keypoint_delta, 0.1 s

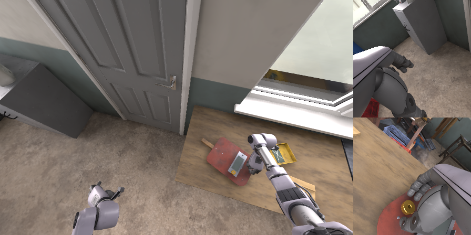R 481 905 116, 0 100 1, -23 1 -97, 41, tips 15 19 124, 23 75 125, 5 74 125, -11 40 66, -27 38 60. L -349 774 -18, -5 99 12, 92 9 -39, 96, tips 15 12 123, 26 -105 124, 5 -106 125, -16 -106 122, -40 -102 103. Base. Head -15 63. Camera 952, 0 89 45, 100 0 0

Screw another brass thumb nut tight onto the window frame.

R500504500499500496501500504t500499500i500500500m500500500r500500500l500500500 L500500500 B500500500
